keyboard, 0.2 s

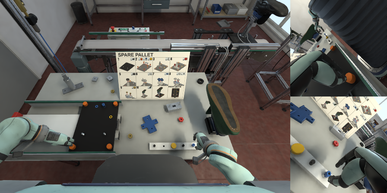R 250 654 171, 0 100 0, 0 0 100, 15, tips 13 20 104, 13 58 106, 5 36 63. L -347 606 151, 0 100 0, -100 0 -1, 0, tips 12 -31 104, 13 -48 106, 6 -36 62. Base. Head 0 54. Camera 718, 0 82 57, 100 0 0

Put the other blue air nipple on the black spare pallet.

R> f18 s1
